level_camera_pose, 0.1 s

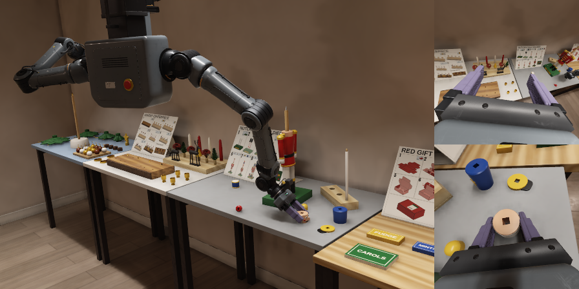R 301 730 1659, 65 64 -40, -52 0 -85, 52. L -562 104 2334, 81 48 33, 37 0 -93, 94. Base. Camera 1532, -2 23 97, 100 7 0
R575683665565564460448500415052 L360526833581548533537500407094 B500500500

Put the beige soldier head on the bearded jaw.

R575683665566564460448500414038
